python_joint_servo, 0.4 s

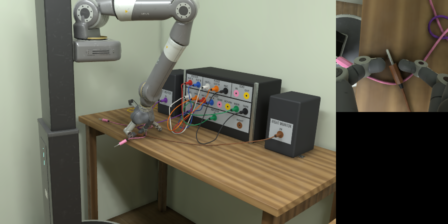R joints 41 79 13 129 -41 -16 -6, 283 39 8, -2 48 -88, 96 25 12, 22, tips 0 -23 157, 30 123 159, 0 21 160, -30 125 157. Torso joints 988. Camera -419 -1528 599, 47 84 -27, 88 -48 3
arm.servo_j([0.724, 1.386, 0.220, 2.254, -0.723, -0.271, -0.109])
arm.gripper.move(0.022)
arm.move_thumb(0.000, -0.023, 0.157)
arm.move_index(0.030, 0.123, 0.159)
arm.move_middle(0.000, 0.021, 0.160)
arm.move_ring(-0.030, 0.125, 0.157)
torso.move(0.988)

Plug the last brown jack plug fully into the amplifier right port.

arm.servo_j([0.783, 1.382, 0.247, 2.220, -0.788, -0.192, -0.118])
arm.move_thumb(0.000, -0.024, 0.158)
arm.move_index(0.030, 0.125, 0.156)
arm.move_ring(-0.030, 0.124, 0.157)
